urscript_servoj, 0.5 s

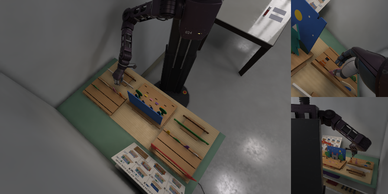R joints -42 49 14 110 11 -39 55, 315 -436 999, 12 -5 -99, 89 -44 13, 17, tips 12 24 105, 20 54 106, 6 54 105, -8 34 55, -18 33 50. Torso joints 915. Base. Camera 846 -175 1953, -42 -6 -90, -14 99 0
servoj([-0.7266, 0.8558, 0.2503, 1.9275, 0.1932, -0.6833, 0.9666])
rq_move(201)
set_thumb([0.012, 0.024, 0.105])
set_index([0.020, 0.054, 0.106])
set_middle([0.006, 0.054, 0.105])
set_ring([-0.008, 0.034, 0.055])
set_little([-0.018, 0.033, 0.050])
set_torso([0.915])
set_base([0.000, 0.000, 0.0000])

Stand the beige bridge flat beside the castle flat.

servoj([-0.7185, 1.0494, 0.1455, 1.4486, 0.4824, -0.3017, 0.9078])
set_little([-0.018, 0.033, 0.049])
